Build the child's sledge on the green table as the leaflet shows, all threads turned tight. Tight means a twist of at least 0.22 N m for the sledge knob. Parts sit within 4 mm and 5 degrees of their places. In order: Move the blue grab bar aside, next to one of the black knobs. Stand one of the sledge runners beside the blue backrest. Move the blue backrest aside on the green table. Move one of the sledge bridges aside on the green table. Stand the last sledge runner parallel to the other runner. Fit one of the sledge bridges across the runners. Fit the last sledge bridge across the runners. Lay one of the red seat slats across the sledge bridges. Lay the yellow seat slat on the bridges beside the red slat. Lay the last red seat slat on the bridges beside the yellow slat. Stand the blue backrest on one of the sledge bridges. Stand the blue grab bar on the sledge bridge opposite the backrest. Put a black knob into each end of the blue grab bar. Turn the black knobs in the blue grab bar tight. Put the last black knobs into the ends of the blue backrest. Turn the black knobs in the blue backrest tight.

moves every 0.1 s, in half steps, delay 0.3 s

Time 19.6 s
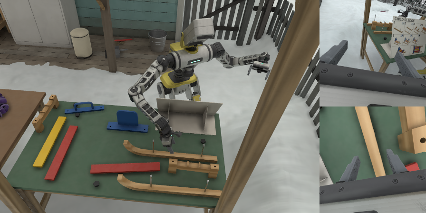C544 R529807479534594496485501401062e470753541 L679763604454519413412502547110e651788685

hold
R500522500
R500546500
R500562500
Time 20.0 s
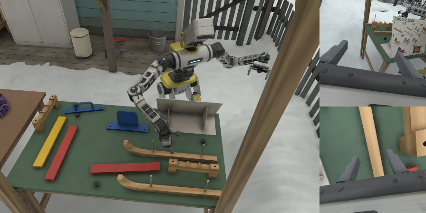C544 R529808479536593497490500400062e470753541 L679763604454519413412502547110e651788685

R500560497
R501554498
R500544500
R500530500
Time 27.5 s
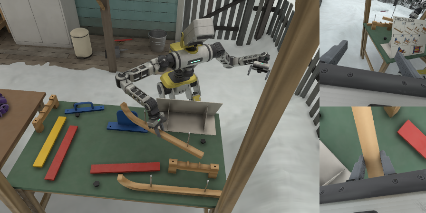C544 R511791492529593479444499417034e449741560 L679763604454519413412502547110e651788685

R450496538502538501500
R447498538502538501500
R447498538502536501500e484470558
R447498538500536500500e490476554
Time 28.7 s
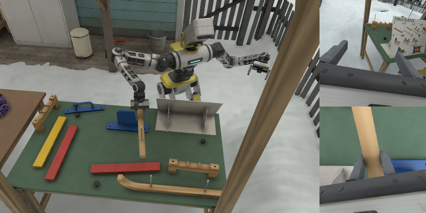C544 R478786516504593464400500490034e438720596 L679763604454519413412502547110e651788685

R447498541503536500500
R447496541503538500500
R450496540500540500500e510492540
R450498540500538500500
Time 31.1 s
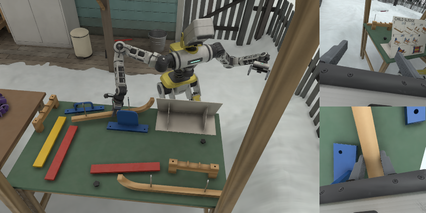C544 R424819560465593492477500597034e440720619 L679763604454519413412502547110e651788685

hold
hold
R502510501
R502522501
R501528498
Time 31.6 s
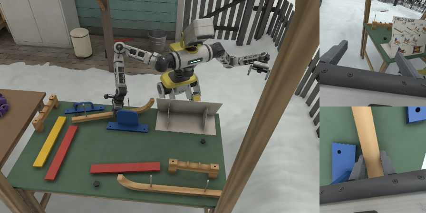C544 R424820560465593492477500597034e440721619 L679763604454519413412502547110e652788685

R502526501
R502518501
R503512500498502499514
R500506500500502500500
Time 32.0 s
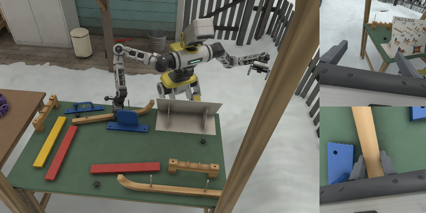C544 R424824560465593492477500597034e439723617 L679763604454519413412502547110e652788685

hold
hold
hold
hold
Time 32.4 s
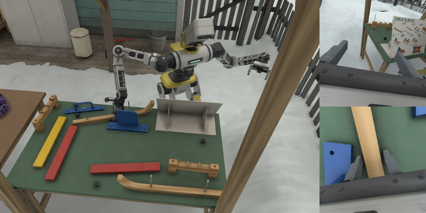C544 R425827560465593492478500598048e439725615 L679763604454519413412502547110e652788685

R500486500
R500468500
R500444500
R502426501
R503408500
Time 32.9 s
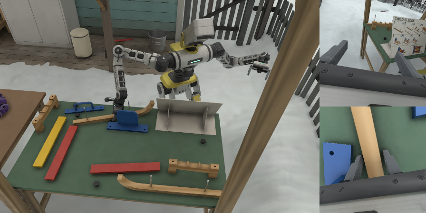C544 R424827560465593492478500598048e439724615 L679763604454519413412502547110e651788685

R506396495500502500492e525458541
R516394489500506500500
R529400481500510500500
R548420468500516500500
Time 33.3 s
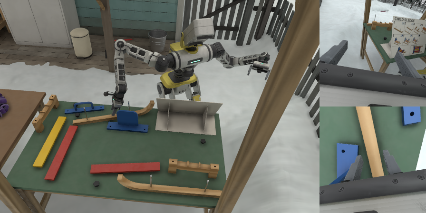C544 R425811560465593492478500598048e442716621 L679763604454519413412502547110e651788685

R566444454500524500500
R579466444500528500500
R584482443500530503500
R572490453500526503500e477524413
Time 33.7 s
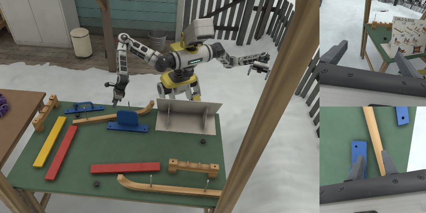C544 R431791556464593495485500599040e446710624 L679763604454519413412502547110e652789685

R553494465499518502500
R527496480498510499500
R510500493
hold
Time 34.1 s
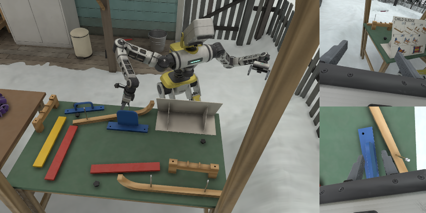C544 R447785545463593502505499600040e441712607 L679763604454519413412502547110e652788685

hold
R501522498
R501544498
R501560498
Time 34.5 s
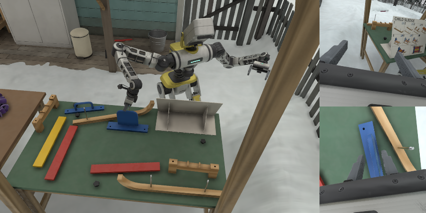C544 R451785542463593504510500600040e440714602 L679763604454519413412502547110e651788685

R501560498
R503554500
R500542500
R500530500
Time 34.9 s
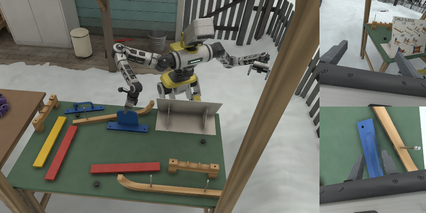C544 R451793542463593503509500600040e440715599 L679763604454519413412502547110e651788685

R500518500
R500510500
hold
hold
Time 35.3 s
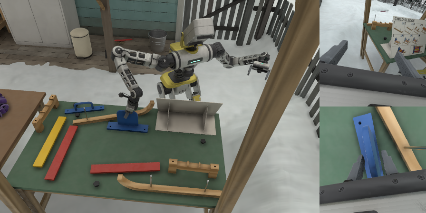C544 R451802542463593503509500600040e439717595 L679763604454519413412502547110e651788685

R500498500500500500460
hold
hold
hold
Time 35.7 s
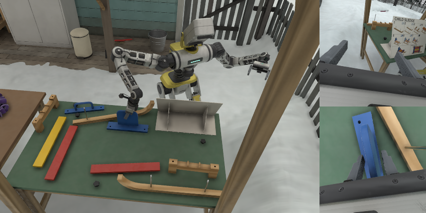C544 R451804542463593503509500600040e439717594 L679763604454519413412502547110e651788685

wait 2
R501492498
R502482494
R505476476500496500500
R506476455500494500500
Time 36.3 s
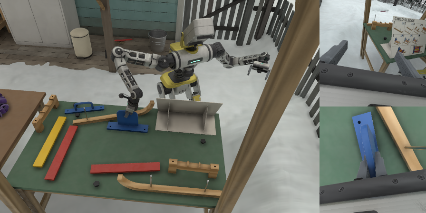C544 R451803542463593504509500600012e439717594 L679763604454519413412502547110e651788685

R512480427499490502500
R515486409499488502500
R516492400500486500500
R516494397498486499500
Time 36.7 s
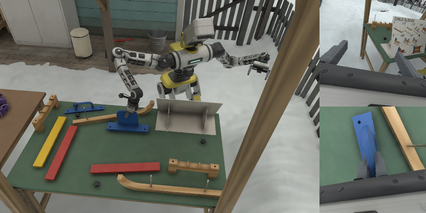C544 R452799537463593503507500600012e439718592 L679763604454519413412502547110e651788685

R516494397497484500500
R516494397499484502500
R516492397500486500500
R517492403498486499500
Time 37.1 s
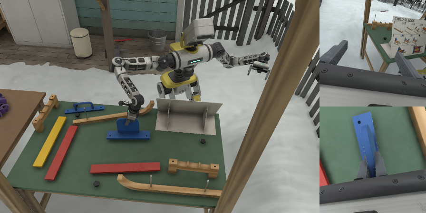C544 R455798517463593500498499600012e441728577 L679763604454519413412502547110e651788685

R514494421497488500500
R509494444497492500500
R504494471
hold
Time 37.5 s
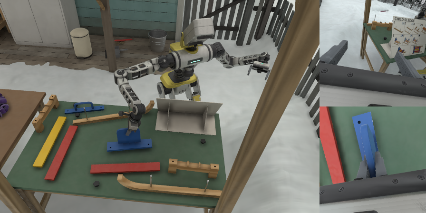C544 R458797495463593496487499599012e447740562 L679763604454519413412502547110e651788685

R501498498
hold
R500500500
R500512500500498500500
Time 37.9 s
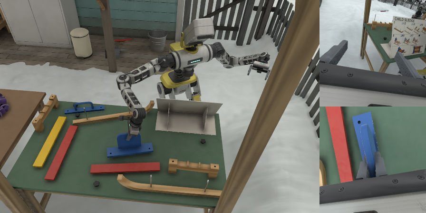C544 R459796488464593494483500599012e451744557 L679763604454519413412502547110e651788685

R500524500
R500530500
R500526500
R502518501
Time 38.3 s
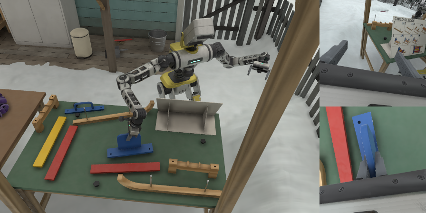C544 R459798487464593494483500598012e451744557 L679763604454519413412502547110e651788685

R500512500500500500514
R500506500
hold
hold
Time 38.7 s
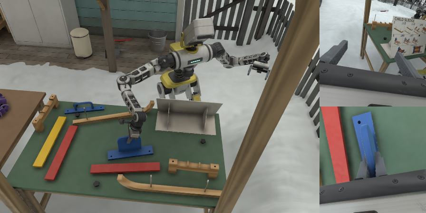C544 R459803487464593494482500598013e451745557 L679763604454519413412502547110e651788685

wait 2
R500488500
R500474500
R499454502
R499440502
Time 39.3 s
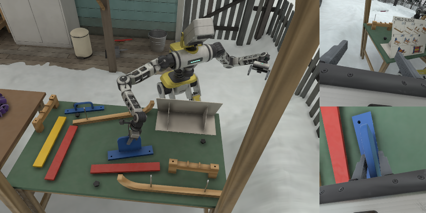C544 R459804487464593494482500598026e451746557 L679763604454519413412502547110e651788685

R500422500
R501416498
R500426500
R500448500
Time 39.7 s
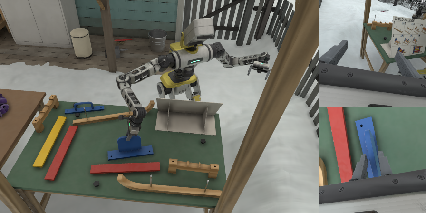C544 R459795488464593494482500598026e451744558 L679763604454519413412502547110e651788685

R500472500
hold
hold
hold
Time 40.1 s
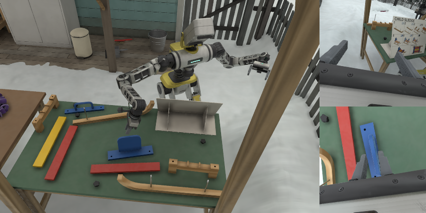C544 R459779488464593493482500598026e451742556 L679763604454519413412502547110e651788685

B500500503
B500500511
B500500522
R503500500 B500500534
L500500503 B499500545
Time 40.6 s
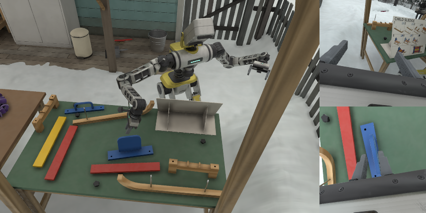C544 R460779487464593494482500598026e452742556 L679763604454519413412502547110e651788685

B499500555
B499500564
R501500498 B499500570
B499500575
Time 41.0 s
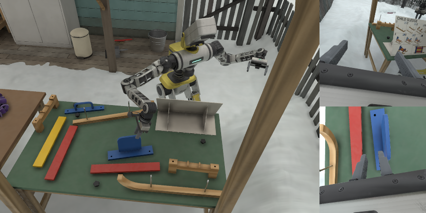C544 R477779477465593490471500596026e460742547 L682763619464519409407502537110e646788694

B499500578
R502500501 L502500501 B499500580
B499500580
B499500578
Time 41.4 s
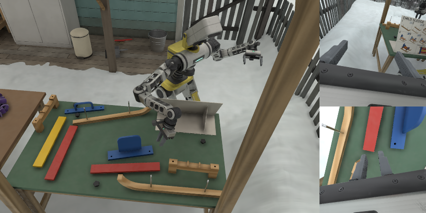C544 R512779465468593482452500588026e480742529 L683763646484519403401502517110e632788711

L498500499 B499500573
B499500567
R498500499 B500500559
B500500551
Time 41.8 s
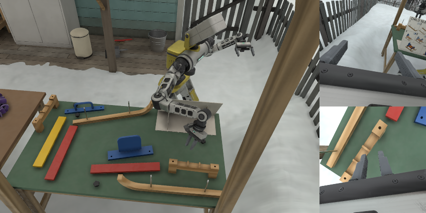C544 R553779460472593475433500574026e507742515 L677763676507519402400502493110e613788727

R498500499 L501500498 B500500541
B499500529
L501500498 B499500517
R496500499 L502500497
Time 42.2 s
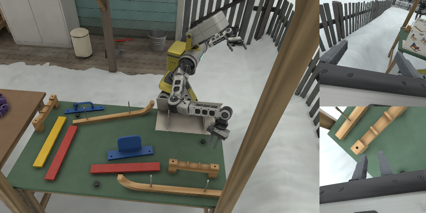C544 R583779462477593471421500562026e529742508 L668763696524519405403502477110e595788736

hold
R498500499
hold
hold
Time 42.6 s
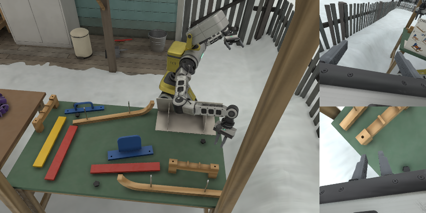C544 R590779463478593470419500558026e536742507 L666763700528519406404502472110e589788738

R485504494500494500500
R466508485500486500540
R446514475497476500540
R434518468496468499540
R425520464496466502524
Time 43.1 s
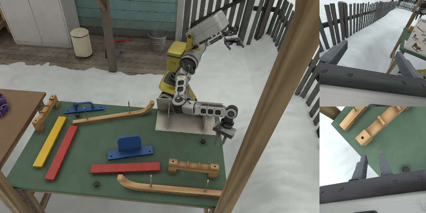C544 R588779463479593470418500557026e535741507 L666763700527519406404502472110e589788738

R422518465496466502500
R426518465494466501500
R428516467494468501500
R440514473496474502500
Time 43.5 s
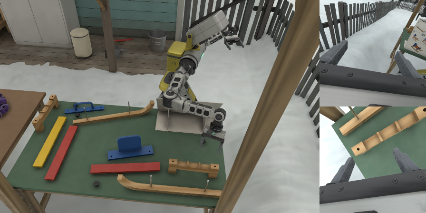C544 R575783457485592464408500539090e520733511 L666763700527519406404502472110e589788738

R458510479496482502500
R478506489497490500500
hold
hold
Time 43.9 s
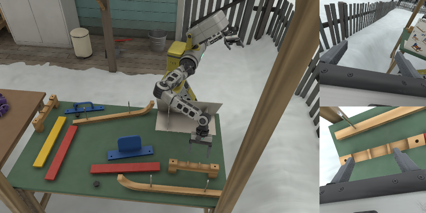C544 R560786450493590458401500517090e509724518 L666763700527519406404502472110e589788738

hold
hold
R502522501
R503546500
